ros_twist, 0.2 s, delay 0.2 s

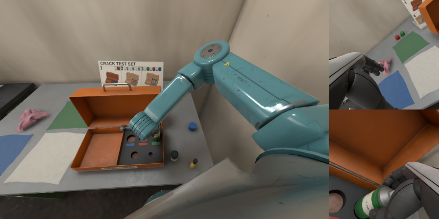R 404 -117 926, 0 0 -100, 74 -68 0, 38, tips 15 18 124, 21 70 125, 4 70 125. L 426 583 1193, 0 0 -100, -97 26 0, 96, tips 15 12 123, 21 -106 124, 4 -106 125. Base. Head -26 49. Camera 124 -34 1405, 60 -29 -75, -43 -90 0

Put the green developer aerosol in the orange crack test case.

right_twist: {linear: {x: -0.004, y: 0.002, z: -0.024}, angular: {x: -0.03, y: 0.01, z: 0.00}}
right_gripper: {position: 0.023}
right_thumb: {thumb_x: 0.000, thumb_y: 0.000, thumb_z: 0.000}
right_index: {index_x: 0.000, index_y: 0.000, index_z: 0.000}
right_middle: {middle_x: 0.000, middle_y: 0.000, middle_z: 0.000}
left_twist: {linear: {x: 0.000, y: 0.000, z: 0.000}, angular: {x: 0.00, y: 0.00, z: 0.00}}
left_gripper: {position: 0.096}
left_thumb: {thumb_x: 0.000, thumb_y: 0.000, thumb_z: 0.000}
left_index: {index_x: 0.000, index_y: 0.000, index_z: 0.000}
left_middle: {middle_x: 0.000, middle_y: 0.000, middle_z: 0.000}
cmd_vel: {linear: {x: 0.000, y: 0.000}, angular: {z: 0.00}}
head: {pan: 0.00, tilt: 0.00}
